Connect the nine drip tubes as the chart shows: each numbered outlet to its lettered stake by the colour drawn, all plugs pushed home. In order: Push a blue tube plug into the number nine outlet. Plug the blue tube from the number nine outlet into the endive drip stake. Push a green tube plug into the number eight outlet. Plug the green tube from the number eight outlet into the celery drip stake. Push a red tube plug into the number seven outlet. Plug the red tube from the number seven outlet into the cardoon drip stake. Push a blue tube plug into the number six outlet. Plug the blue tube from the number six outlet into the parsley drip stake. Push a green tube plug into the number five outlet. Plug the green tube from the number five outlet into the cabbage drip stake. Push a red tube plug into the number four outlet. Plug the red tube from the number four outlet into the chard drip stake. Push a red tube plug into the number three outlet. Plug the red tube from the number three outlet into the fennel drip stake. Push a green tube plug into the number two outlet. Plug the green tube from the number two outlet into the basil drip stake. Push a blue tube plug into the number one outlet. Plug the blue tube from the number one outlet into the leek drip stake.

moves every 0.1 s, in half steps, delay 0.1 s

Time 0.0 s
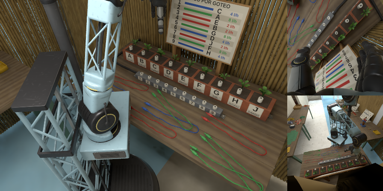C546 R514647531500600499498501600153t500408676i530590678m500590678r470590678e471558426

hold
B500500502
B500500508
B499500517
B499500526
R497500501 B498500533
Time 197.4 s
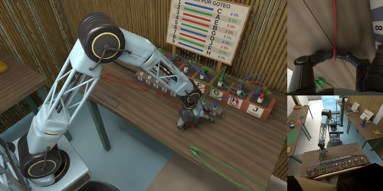C546 R549736419514599506593485534006t500483657i530624658m500512659r470609670e466582389

R503436515515518492500t500511495i500492506m500484492r500495503
R502418526523528490500i500492506r500498501
R504406536529536488500i500492506m500484491
R503400547532540487500i500492505r500499500
R500396556534540486500t500510494i500492505r500498501
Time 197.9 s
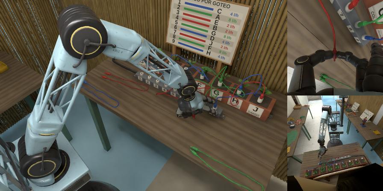C546 R550717426525595519596473508006t500483658i530611668m500512660r470604672e456573382

R497394562537538486500i500492505r500497502
R494396567537536486500i500492505r500496502
R492396575535534485500
R488400584534530486500r500499500
R483404588536526487500r500499500
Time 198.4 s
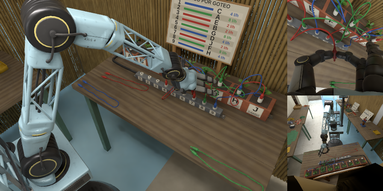C546 R549689444546581535587465467006t500483658i530600674m500512660r470599675e438563377

R477410592537522486500r500498501
R472418596535520485500
R465426601536518487500r500497501
R459434607536516487500
R454444609539518486500
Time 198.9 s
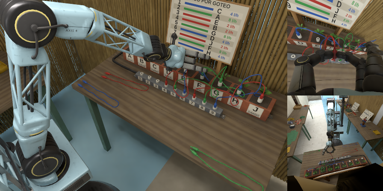C546 R542666472564560548573471438006t500483658i530600675m500512660r470596676e426558376

R444456615540518485500r500499500
R439472617540518485500
R435484615540518485500
R429500614541518483500
R425514612540518480500
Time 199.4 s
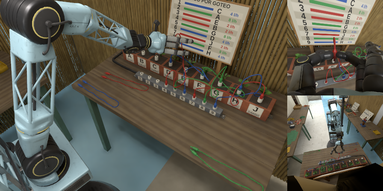C546 R529658498577536552560486421006t500483658i530600675m500512660r470595676e428561383

R424528607536518478500
R422538601530516477500
R422550597523514478500
R422558592518510478500
R422568588513506484500
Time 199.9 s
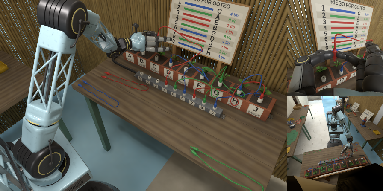C546 R508667527589506546546499411006t500483658i530600675m500512660r470595676e436579417

R424576584508504489500
R429580576
R435584568
R447576554
R462568541500498500500
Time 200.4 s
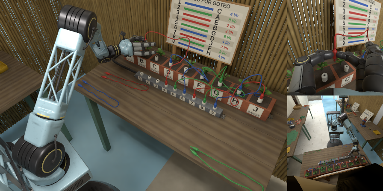C546 R492685544590500544544500410006t500483658i530600675m500512660r470595676e435595437

R479554527
R493538514
R499520506
R499506502500498500500
R500500500
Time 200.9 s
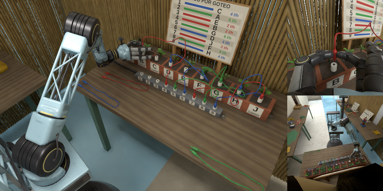C546 R488696550590500544544500410006t500483658i530600675m500512660r470595676e434606447

hold
hold
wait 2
R502504501503500499500t500513492m500481489
R502508501t500517488m500475483
R502512501501500498500m500474482
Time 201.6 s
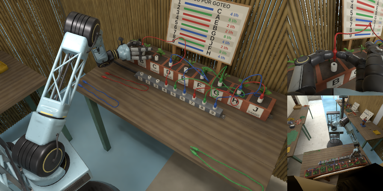C546 R488696550589500545545500411006t500483658i530600675m500512660r470595676e434606447

R503512499t500518488m500473482
R503512499
R503512499
R500512500
R500512500
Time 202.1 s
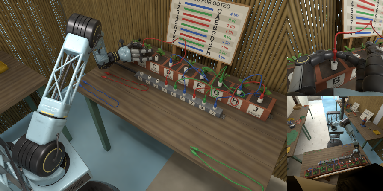C546 R488699550589499545545500411005t500484658i530600675m500512660r470595676e435609448

R499512497
R500510496
R501512498
R501516498
R501518498
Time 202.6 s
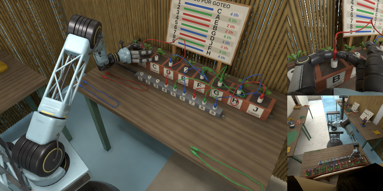C546 R488701550589499545545500411005t500484658i530600675m500512660r470595676e435610449

R501518498500500500500
R500520500
R500522500
hold
hold
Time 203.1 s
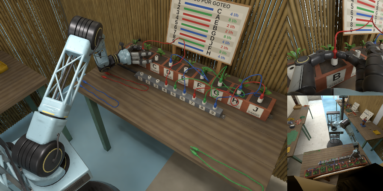C546 R488704550589498545545501411005t500484658i530600675m500512660r470595676e435612451

R503510499500500500500t500514491m500479487
R501508498t500505497m500492496
Rt500499500m500499500
R500506500m500501500
R496502498t500499500
R489494494t500499500m500501500
R477488492501502503500t500497500m500503500
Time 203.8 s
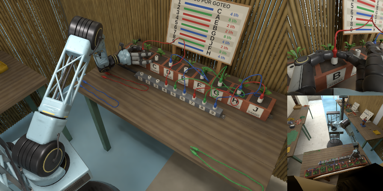C546 R487705550589498545545501411008t500482658i530600675m500514661r470595676e435612451

R465486493498504508500t500493500i500508495m500507500r500510495
R450482492492510519500i500514491m500508500r500517491
R438480490489518530500t500496500i500515490m500506499r500517491
R430480488490524540500i500515489r500516489
R432488487491526547500i500513490r500514489
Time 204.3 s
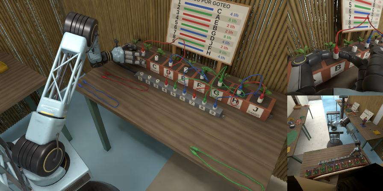C546 R475701547592514536536503407022t500476658i530612667m500521660r470611668e431604446

R433492485495526549500r500511491
R431494484496526550500i500506495r500508494
R424500481499526549500
R417508477501526550500
R410520473498526551500
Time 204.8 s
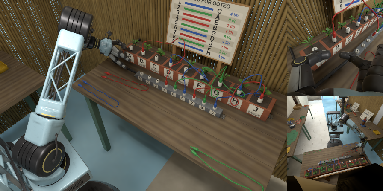C546 R456701542584553515511511401023t500476658i530624657m500522660r470625657e431598441

R408528472495524552500
R419536473494524551500
R433538476492526550500
R451538481492528550500
R464534488492528550500
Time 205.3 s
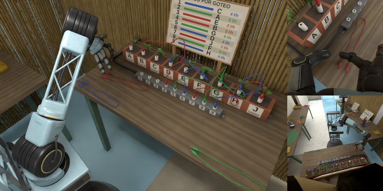C546 R435709535555583497485507401023t500476658i530624657m500522660r470625657e438602441

R476532490495528549500
R482532491495528549500
R488532493497528548500
R491530495499526545500
R496530495500522538500
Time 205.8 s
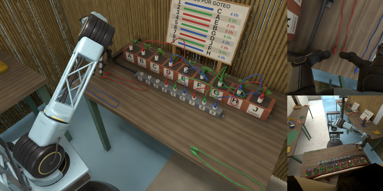C546 R428718533515598485461492408023t500476658i530624657m500522660r470625657e453611440

R497528496501516532500
R499526497501510523500
R501524498501506516500
hold
hold
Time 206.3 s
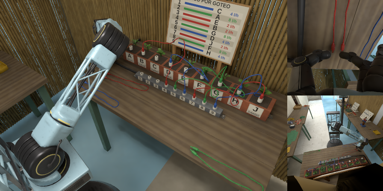C546 R427724532493599485454484412023t500476658i530624657m500522660r470625657e462617438

R501500498
hold
hold
hold
hold
R500508500500502500500
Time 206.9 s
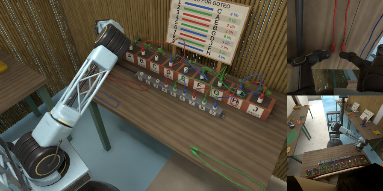C546 R427724532492599485454483413023t500476658i530624657m500522660r470625657e463618438

R500520500
R498534499
R501540498498500499500
R501538498
R500534500
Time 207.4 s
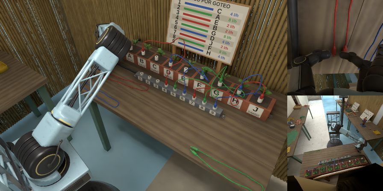C546 R427732532492598484454482413023t500476658i530624657m500522660r470625657e463621440

R500524500
R501514498
hold
hold
hold
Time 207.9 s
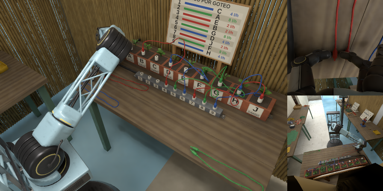C546 R427736532492598485454483413022t500476658i530624657m500522660r470625657e464623441

Rt500501500m500498500
Rt500505500m500495500
hold
Rm500495500
R500500500t500503500m500495500
Rt500503500m500495500
Rt500503500m500495500
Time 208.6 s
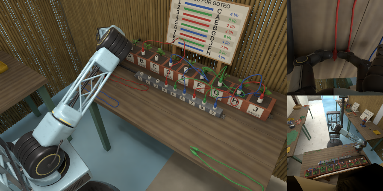C546 R427736532492598484454483413010t500482658i530624657m500514660r470625657e464623441

Rt500499500m500499500
Rt500501498i500498502m500495497r500499501
Ri500495504r500497503
Rt500503498i500493506m500494497r500496503
Rt500503499i500494505m500496499r500496503
Ri500495504
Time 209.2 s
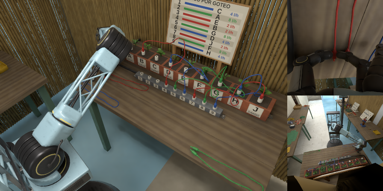C546 R427736532492598484454483413007t500482657i530619661m500512659r470621660e464623441

Rt500503499m500496499r500495504
Rt500504499i500496503m500495498r500494505
R500498500i500496503m500494498r500493505
R501486494499498497500t500505498i500495503m500493497r500495504
R501470485499494493500
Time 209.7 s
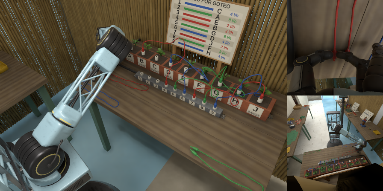C546 R427736532492598484453483413007t500483657i530614665m500512660r470615665e464623441

R502446465500486482500t500506497i500496503m500491495r500496503
R506432446500478470500i500496502m500490495r500497502
R511422427500472462500
R517422416499470459500t500508497i500496503m500488494r500498501e453396444
R523424408500470457500t500508496i500497502m500488493r500497501
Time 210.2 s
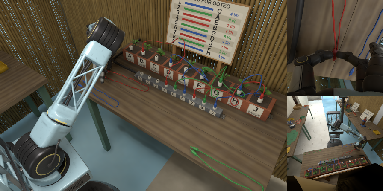C546 R429720519517597486466492406007t500483658i530607670m500512660r470610669e455601430

R529428407500472457500t500509496i500496503m500487493r500497502
R534430405499474454500t500509495i500496502m500486492r500495503
R540432402499476454500i500496502m500485492r500494503
R549436402499480454500t500510495i500496502m500484491r500495503
R559440405498482452500t500510494i500496502m500483490r500495502
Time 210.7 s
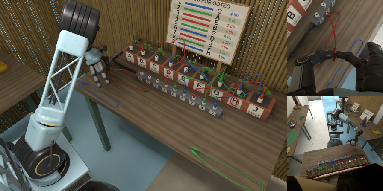C546 R437704498551586494487501401006t500483658i530603673m500512660r470604672e442580414

R572448414499484450500t500511494i500496502r500495502e449448442
R583456424499484450500i500495502r500495502e462464455
R594470441500484448500m500483489r500496502e481484481
R600484460501482446500e500504509
R603502484502480449500
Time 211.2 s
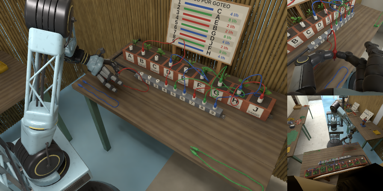C546 R460690476585553507506503400006t500483658i530596675m500512660r470597675e431568401

R606514501505478453500
R601528519505474455500
R595538534508470459500i500499501r500499500
R591548546510468464500
R589556554510468469500
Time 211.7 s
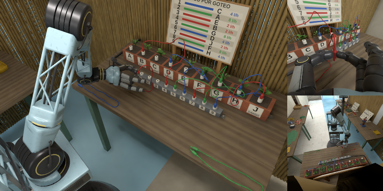C546 R484694479595520526526501403006t500483658i530596676m500512660r470595676e442578411

R584560560509472475500
R576562562509478482500
R562558555506486489500
R547552543
R532540530
